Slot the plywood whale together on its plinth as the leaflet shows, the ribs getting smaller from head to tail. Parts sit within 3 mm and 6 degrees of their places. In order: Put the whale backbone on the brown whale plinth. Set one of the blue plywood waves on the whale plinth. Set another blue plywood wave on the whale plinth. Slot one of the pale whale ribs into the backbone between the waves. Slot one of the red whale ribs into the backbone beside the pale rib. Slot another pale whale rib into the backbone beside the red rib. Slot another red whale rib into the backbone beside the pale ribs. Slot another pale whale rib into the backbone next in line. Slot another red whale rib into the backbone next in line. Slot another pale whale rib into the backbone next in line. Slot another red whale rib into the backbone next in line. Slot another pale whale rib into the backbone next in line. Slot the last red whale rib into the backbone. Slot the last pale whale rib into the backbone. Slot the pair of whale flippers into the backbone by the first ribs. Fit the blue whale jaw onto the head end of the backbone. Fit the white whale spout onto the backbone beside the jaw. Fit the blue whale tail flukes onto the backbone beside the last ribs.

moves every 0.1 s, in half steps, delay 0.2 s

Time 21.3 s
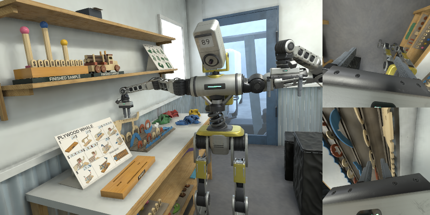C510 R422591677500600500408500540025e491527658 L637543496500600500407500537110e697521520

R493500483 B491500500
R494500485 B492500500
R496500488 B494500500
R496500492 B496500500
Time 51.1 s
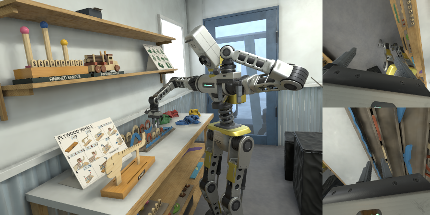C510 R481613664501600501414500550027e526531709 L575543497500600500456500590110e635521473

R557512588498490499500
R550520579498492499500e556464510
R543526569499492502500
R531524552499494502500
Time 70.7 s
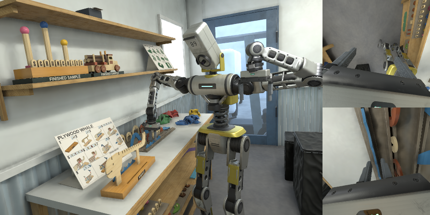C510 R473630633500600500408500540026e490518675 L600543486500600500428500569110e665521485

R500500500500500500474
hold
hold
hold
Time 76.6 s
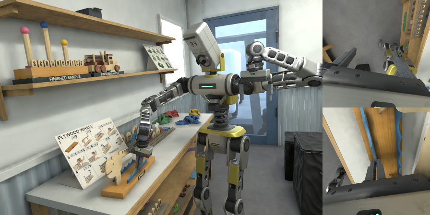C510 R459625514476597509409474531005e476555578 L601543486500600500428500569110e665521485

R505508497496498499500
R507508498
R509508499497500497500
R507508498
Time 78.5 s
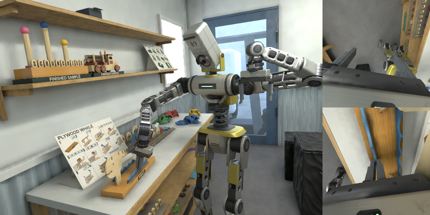C510 R459625514476596510409474531005e476554578 L601543486500600500428500569110e665521485

R497506497500500500500
R497506497497500501500
R499508497
R501508498496498501500
R504508499
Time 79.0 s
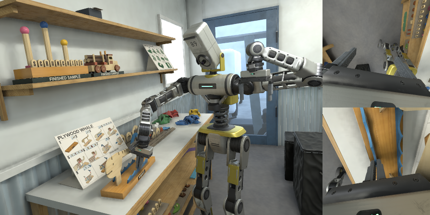C510 R459625514476596511409474531005e476555578 L601543486500600500428500569110e665521485

R507510498
R507510498499500497500
R508510496497500495500
R505510497
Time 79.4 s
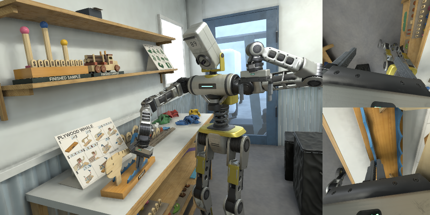C510 R459625514475596510409473531005e476555579 L600543486500600500428500569110e665521485

R501510498497500495500
R501510498497500495500
hold
hold
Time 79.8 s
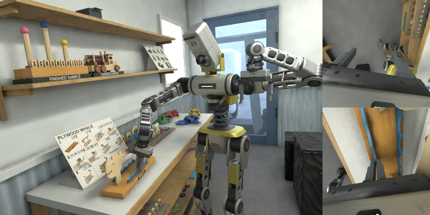C510 R459625514477597509409475532005e476555579 L601543486500600500428500569110e665521485

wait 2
R501500498
R500490500
R502480501
R502478501
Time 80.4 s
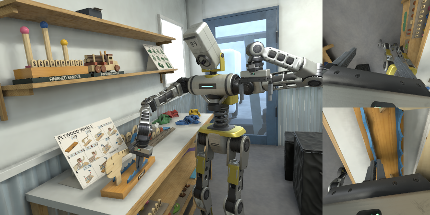C510 R459625514478597508408476532005e475555579 L601543486500600500428500569110e665521485

R506484496
R509492492499500502500
hold
hold
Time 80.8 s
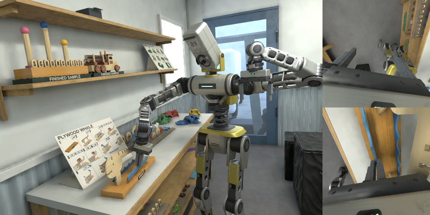C510 R459621514478597508408477532005e474553580 L600543486500600500428500569110e665521485

R500500500
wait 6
R496506505501500503500
R493510508503500503500
R491514508504500501500
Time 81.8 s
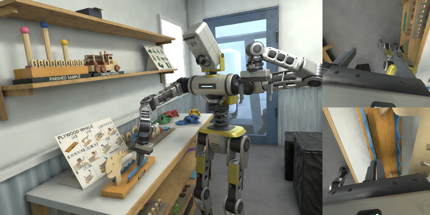C510 R460621513477597508408476532005e475553579 L600543486500600500428500569110e665521485

R494514504
R497514503502500501500
R498510499
R499504496
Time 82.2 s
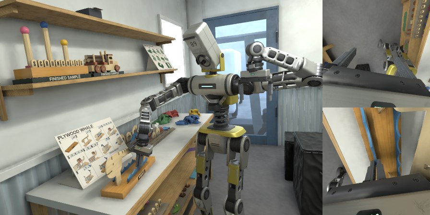C510 R459624514476597510409474531005e475554579 L600543486500600500428500569110e665521485

R497504495
R499504496498500499500
R501504498496500501500
R503506499
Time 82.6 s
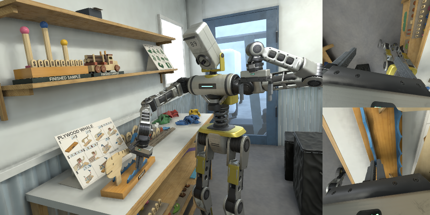C510 R459625514476596510409474531005e476554578 L600543486500600500428500569110e665521485

R504506499
R506506500
R506506500497500497500
R508504501
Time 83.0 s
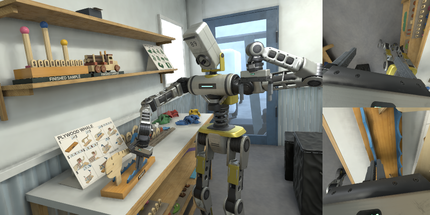C510 R459625514475596509409474532005e476555579 L601543486500600500428500569110e665521485

hold
R504504499497500495500
R502504501498500493500
R500504500
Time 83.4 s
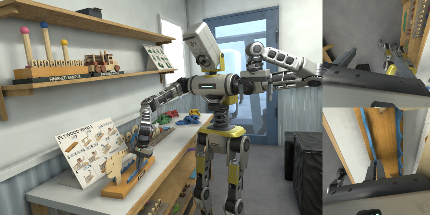C510 R459625514475597508409474532005e475555579 L600543486500600500428500569110e665521485

hold
hold
hold
R502504501
hold
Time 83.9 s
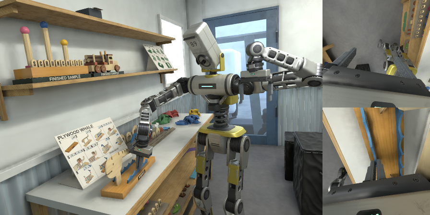C510 R459625514478597507408477532005e475555580 L600543486500600500428500569110e665521485

hold
R500500500500500500500
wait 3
R500500500500500500510
R500500500500500500509
hold
hold
R500502500
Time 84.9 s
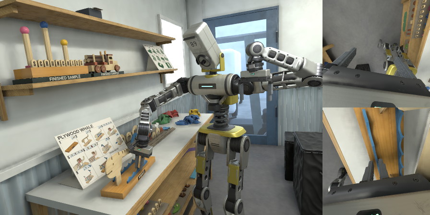C510 R459625514478597507408477532014e475555580 L600543486500600500428500569110e665521485

R498504499503500503500
R498504499504500506500
R496500501504500508500
R495498503502500507500
R496500501501500504500
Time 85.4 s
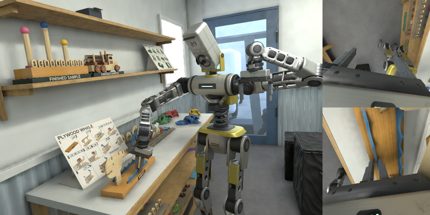C510 R459626514476597509409474532014e476555579 L600543486500600500428500569110e665521485

R496500501501500504500
R497498501503500505500
R500494500503500505500
R505486497
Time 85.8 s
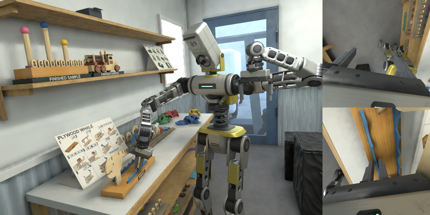C510 R458626514472595510410470532014e476555578 L600543486500600500428500569110e665521485

R509474497
R512462496
R512454496
R507444498
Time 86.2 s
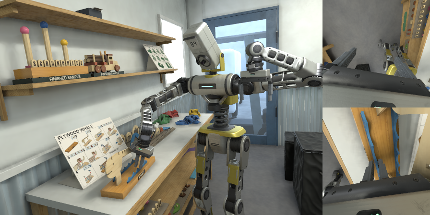C510 R459623514470595511411468531014e476553578 L600543486500600500428500569110e665521485

R501430503
R499414508498502499500
R496408524498506499540
R493420554499514497540
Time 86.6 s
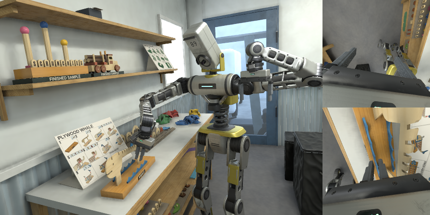C510 R460610513470595511411468531014e473548579 L600543486500600500428500569110e665521485

R488440580497522497540
R485460596495526496540
R487472603495528496540
R487476605495530496516
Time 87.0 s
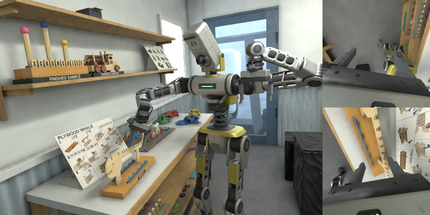C510 R459593524472595511414470540066e466541589 L600543486500600500428500569110e665521485

R487476605495530496500
R486478607495528496500
R486478607495528496500
R484482606494530498500
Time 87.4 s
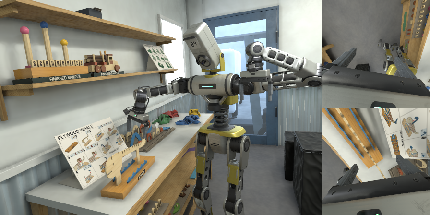C510 R456587546476596512424474559110e461539611 L600543486500600500428500569110e665521485

R484490606494530498500
R484498606494528498500
R487506605494528498500
R485514604494530500500
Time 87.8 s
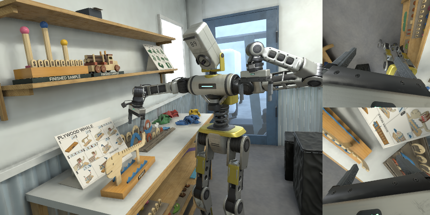C510 R452583569480597512438478575110e463537635 L600543486500600500428500569110e665521485

R485520604494530500500
R485522604494528500500
R485522604495528503500
R485524604495528503500
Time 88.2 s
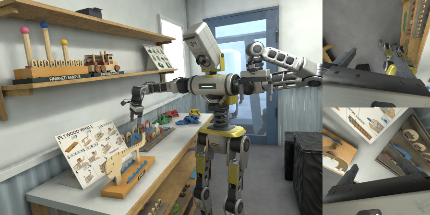C510 R449586592483598511456483588110e472533657 L600543486500600500428500569110e665521485

R485524604493528502500
R483522604493528502500e568476556
R483522604495528503500e565478547
R483522602495528503500e561482539
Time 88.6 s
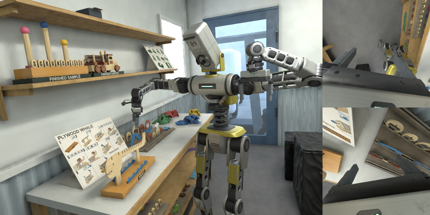C510 R446591615484598509476487596110e487527674 L600543486500600500428500569110e665521485

R485524604495528503500
R483524604494528504500
R485524604494528504500
R485524604494528504500
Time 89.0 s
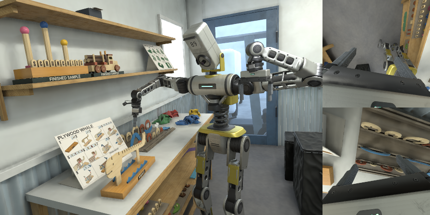C510 R442596638484598508497491600110e500523682 L600543486500600500428500569110e665521485

R483524604496528505500e528498511
R483524604496528505500e522506509
R484524600496528505500e516508508
R485522590496524505500e509510505
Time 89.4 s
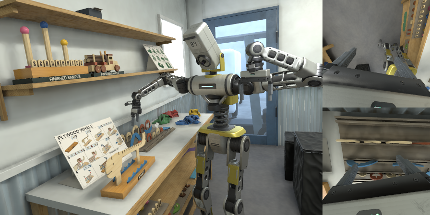C510 R438601660483598508519495598110e508520686 L600543486500600500428500569110e665521485

R488518576497520503500e501512503
R492512556499516502500
R495508534499510502500
R498504514
